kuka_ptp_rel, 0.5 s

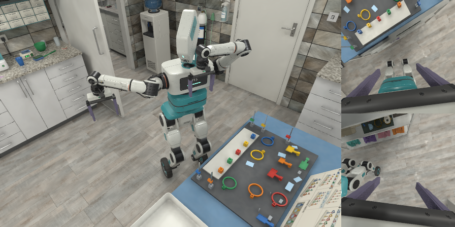R joints 118 16 67 98 61 100 58, 168 -604 234, 0 0 -100, 0 -100 0, 128. L joints 137 7 -88 87 -44 98 -95, 303 -35 317, 0 0 -100, 0 -100 0, 128. Torso joints 327. Base. Camera 1272 -593 1079, -72 26 -64, 38 92 -5

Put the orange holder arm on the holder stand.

SET_base({forward 0.0, left 0.0, turn_left -13.03})
